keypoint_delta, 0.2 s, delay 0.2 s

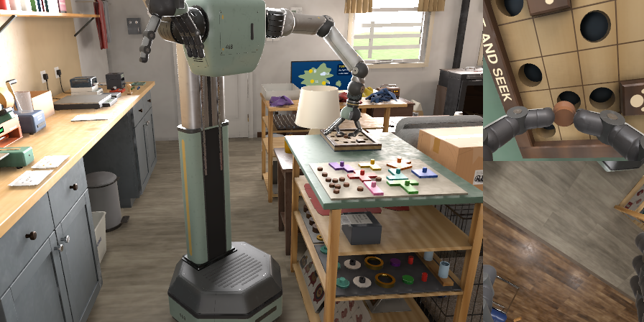R -172 71 1002, 0 100 0, 73 0 69, 126, tips 0 -75 145, 23 74 147, 0 74 147, -23 74 147. L 489 532 1851, -13 99 3, 97 14 -21, 15, tips 0 18 129, 23 -93 137, 0 -15 130, -23 -93 137. Base. Camera 1365, -1 33 94, 100 2 0

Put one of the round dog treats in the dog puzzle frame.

R500500500500500500500500500 L500500498485499502514503496t500499499i500497497m500503499r500497497 B500500500
